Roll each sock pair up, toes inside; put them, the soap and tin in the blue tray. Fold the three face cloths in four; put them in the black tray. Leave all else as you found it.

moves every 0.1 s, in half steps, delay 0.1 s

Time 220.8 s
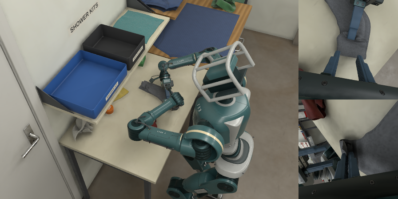C549 R531861561513558420491581558004e597813611 L533854548491585552599500517038e488798464

L501500502
L503502505
L504506509
L504506509
L504506509
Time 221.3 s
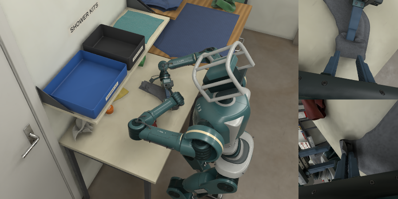C549 R531861561513558420491581558004e597813611 L533854549491585552599500516038e488799465

L504506509
L504506509
L504506509
L504506509
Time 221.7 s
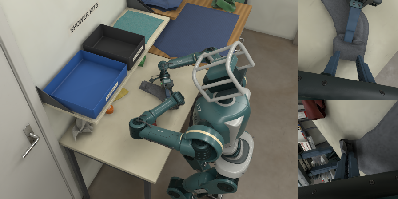C549 R531861561513558420491581558004e597813611 L534856551491585552599500517038e489800467

L504508509500502500500
L504508509
L503508507
L502510504
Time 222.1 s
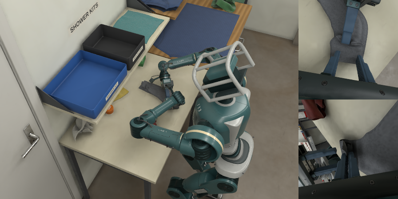C549 R531861561513558420491581558004e597813611 L535857553492585552599500516038e490801469

L501512502
L502512499
L502510499
L500510500
